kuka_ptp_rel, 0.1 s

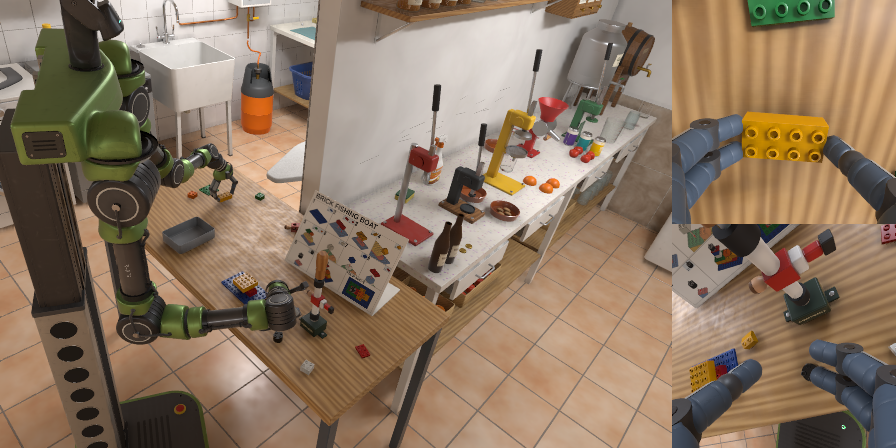R joints 17 -7 109 71 -99 70, 484 -152 191, 42 45 -79, 20 -89 -40, 36, tips 0 -26 144, 12 28 146, -12 28 146. L joints 57 27 54 32 -49 130, 443 700 43, 4 1 -100, 93 37 4, 59, tips 0 38 146, 12 -38 146, -12 -38 147. Torso joints 816. Base. Camera 121 -1158 1259, 35 74 -58, 93 -35 12

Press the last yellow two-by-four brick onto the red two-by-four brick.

R: PTP_REL {A1 -5.03, A2 0.27, A3 -1.12, A4 -3.62, A5 1.25, A6 -2.41}
R: GRIP(51.6)
L: PTP_REL {A1 0.99, A2 -4.56, A3 5.64, A4 7.88, A5 -1.26, A6 -6.99}
L: GRIP(42.0)
L: SET_thumb({thumb_x 0.0, thumb_y -5.3, thumb_z -2.9})
L: SET_index({index_x 0.0, index_y 4.3, index_z -1.5})
L: SET_middle({middle_x 0.0, middle_y 4.4, middle_z -1.5})
